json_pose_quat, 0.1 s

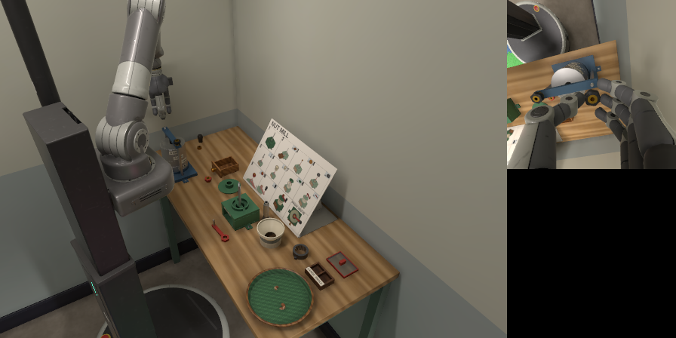R 401 440 1067, 0 -1 -100, 45 90 -1, 26, tips 0 -24 176, 30 18 177, 0 25 179, -30 18 177. Camera -253 -948 1863, 52 61 -60, 76 -65 -1
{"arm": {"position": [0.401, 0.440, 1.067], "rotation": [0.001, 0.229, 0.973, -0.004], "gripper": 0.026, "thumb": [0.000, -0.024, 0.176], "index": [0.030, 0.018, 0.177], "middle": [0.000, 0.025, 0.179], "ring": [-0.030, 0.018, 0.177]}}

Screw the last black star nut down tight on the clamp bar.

{"arm": {"position": [0.401, 0.442, 1.065], "rotation": [-0.001, 0.221, 0.975, 0.001], "gripper": 0.011, "thumb": [0.000, -0.019, 0.174], "middle": [0.000, 0.016, 0.176], "ring": [-0.030, 0.019, 0.177]}}
